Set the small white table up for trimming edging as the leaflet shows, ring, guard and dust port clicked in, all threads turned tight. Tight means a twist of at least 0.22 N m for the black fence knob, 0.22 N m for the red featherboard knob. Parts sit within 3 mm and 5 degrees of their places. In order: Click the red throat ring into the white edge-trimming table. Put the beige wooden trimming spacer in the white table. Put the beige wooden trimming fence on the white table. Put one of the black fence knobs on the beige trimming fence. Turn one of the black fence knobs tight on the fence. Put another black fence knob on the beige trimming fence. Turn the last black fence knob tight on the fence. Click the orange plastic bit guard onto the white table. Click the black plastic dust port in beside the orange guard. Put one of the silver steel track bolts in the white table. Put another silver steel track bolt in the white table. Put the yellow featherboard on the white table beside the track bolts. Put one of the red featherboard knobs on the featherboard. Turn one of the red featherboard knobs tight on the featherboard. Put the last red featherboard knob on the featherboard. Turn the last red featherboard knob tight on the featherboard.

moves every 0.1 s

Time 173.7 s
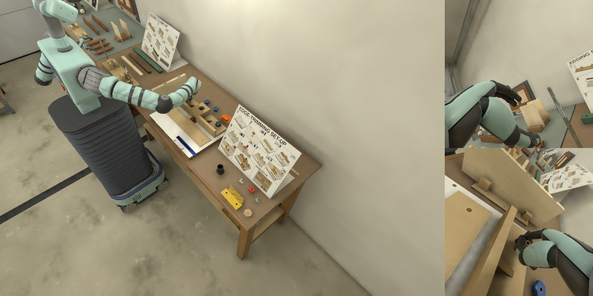C552 R458778553505599487464514592000t528565580i527584605m505534554e436710477 L269753684551561561499571430061t512497604i518424605m504424605e235742571

R506499517i498509497
R512498514i496509497
R518498509i492508497
R520499501i491503499
R518499493i493500500
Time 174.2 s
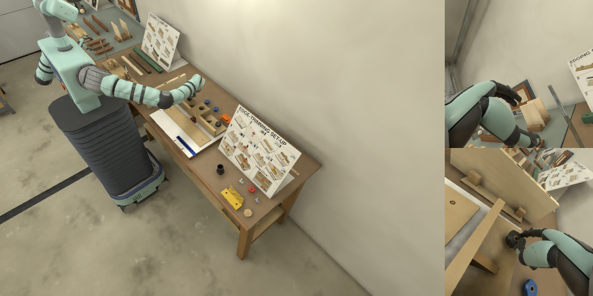C552 R464778559504599487464514592000t528565580i525602597m505534554e437711484 L269754686550561561499571429061t512497604i518424605m504424605e235742571

R513499487i494496502
R507499484i496493503
R499498483i498493504
R494499485i499494503
R489499490i501496502
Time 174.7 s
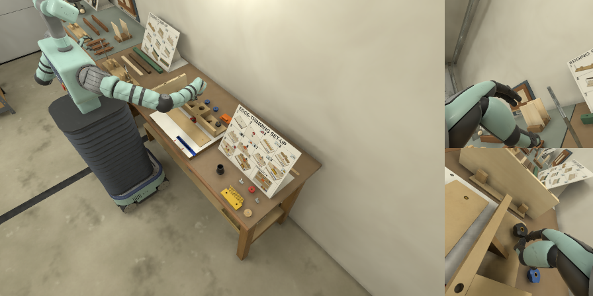C552 R466778552505599487465514593000t528565580i517595601m505534554e437711479 L269754685550561561499571429061t512497604i518424605m504424605e235742571

R485499494i503496502
R483499499
R484499505i505501500
R488500511i504502499
R492499516i505507498
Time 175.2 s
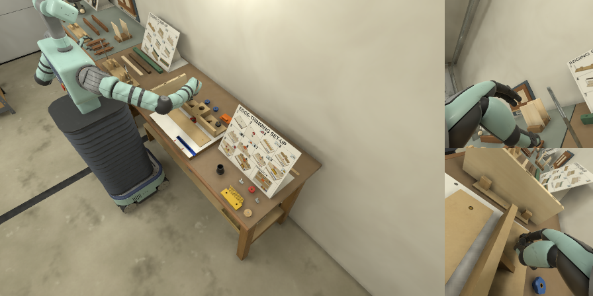C552 R458778553505599487464514592000t528565580i522580605m505534554e436710476 L269753684551561561499571430061t512497604i518424605m504424605e235742571

R498499518i505510497
R505499518i504515496
R512499516i503515495
R517499512i495515495
R520498505i489508498
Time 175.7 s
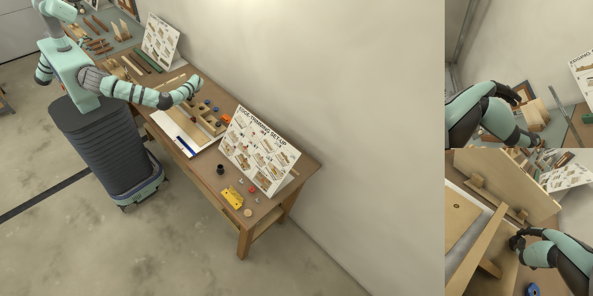C552 R460778559505599487462514592000t528565580i536598598m505534554e436712484 L268754685551561561500571429061t512497604i518424605m504424605e235742571

R519499495i488501501
R514499487i492497503
R507499483i495492504
R499499483i497490505
R494499484i499492503
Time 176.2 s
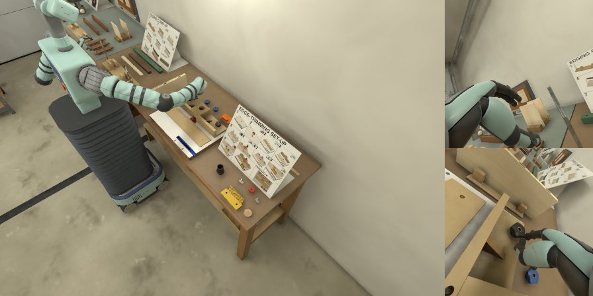C552 R466778553505599487465514593000t528565580i518598599m505534554e436711481 L269754685550561561499571429061t512497604i518424605m504424605e235742571

R488500488i502493503
R485500493i504495502e500496489
R483499500i505496502
R485498506i504498501
R489498511
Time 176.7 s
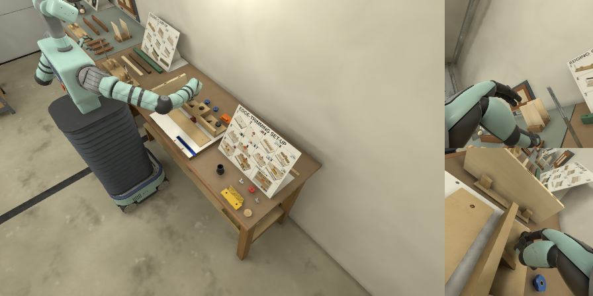C552 R459778552505599487465514592000t528565580i521583605m505534554e436710475 L269754685551561561499571430061t512497604i518424605m504424605e235742571

R493499515i504502499
R499499517i504507498
R505499518i502510498
R512499516
R517499511i496516496
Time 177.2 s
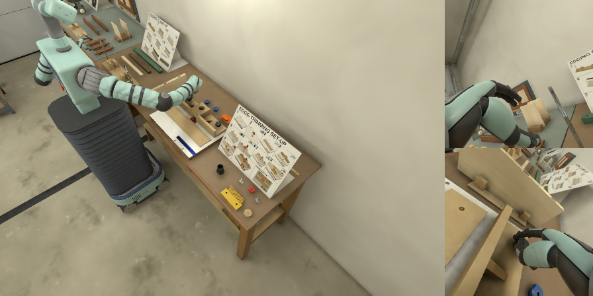C552 R459778558505599487462514591000t528565580i537590601m505534554e436711482 L268754684551561561500571430061t512497604i518424605m504424605e235742571

R521499505i490511497
R521499496i488505499
R515499488i491499501
R509499482i493497502
R500499481i495494503
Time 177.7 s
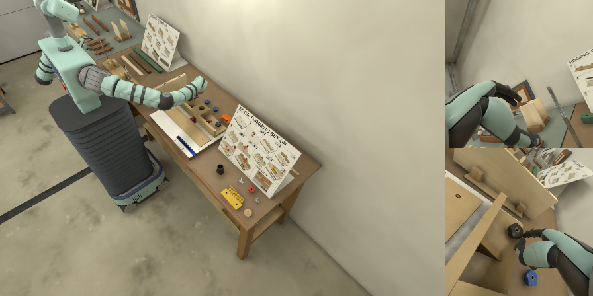C552 R466778555504599487464514592000t528565580i520604596m505534554e437711483 L269754685550561561499571429061t512497604i518424605m504424605e235742571

R494499483i498492504
R489499488i501492504
R484499493i505491505
R482500500i507493504
R483500506i508497502
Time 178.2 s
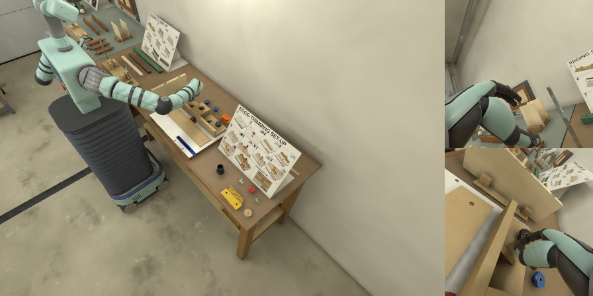C552 R461778551505599487465514593000t528565580i518588603m505534554e436710475 L269754685550561561499571430061t512497604i518424605m504424605e235742571

R487499511i506500500
R492499515i505503499
R499499517i504507498
R505499517i502510497
R505499513i501512497
